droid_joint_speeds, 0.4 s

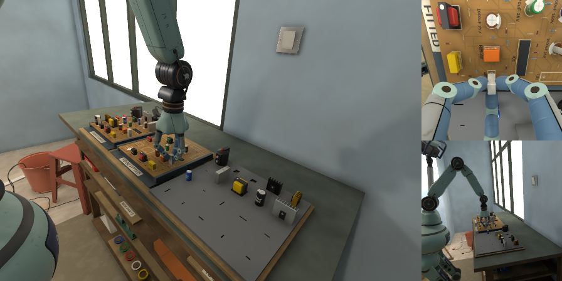R joints -6 29 119 1 25 35, 408 46 873, 0 2 -100, 86 -50 -1, 11, tips 0 -14 146, 12 7 146, -11 7 146. Torso joints 291. Base. Camera 64 -404 1197, 69 59 -42, 68 -73 9

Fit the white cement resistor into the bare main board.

[0.01, 0.04, 0.00, 0.03, -0.04, -0.04, 1.00, 0.000, 0.000, 0.000, 0.000, 0.000, 0.000, 0.000, 0.000, 0.000, 0.000, 0.000, 0.000, 0.000]
